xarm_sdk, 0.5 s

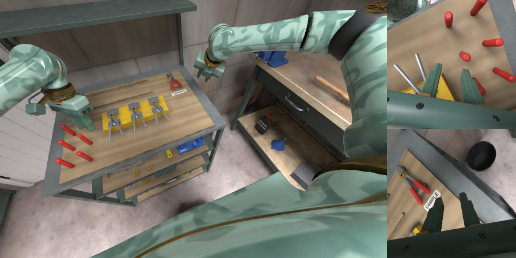R 630 -255 125, 50 3 -87, -52 -79 -33, 29. L 545 242 99, -20 11 -97, 57 82 -3, 34. Base. Camera 156 -26 483, 52 -20 -83, -36 -93 0
right.set_servo_cartesian([629.9, -254.6, 125.1, -159.4, -22.2, -41.1])
right.set_gripper_position(223)
left.set_servo_cartesian([544.6, 241.7, 98.8, -178.3, -13.2, 144.7])
left.set_gripper_position(262)
base.move(0.0, 0.0, 0.0)

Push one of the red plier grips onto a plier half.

right.set_servo_cartesian([629.7, -254.4, 125.3, -159.4, -22.2, -41.1])
left.set_servo_cartesian([485.0, 310.6, 102.4, -179.4, -27.7, 151.9])
base.move(0.0, -0.1, 0.0)
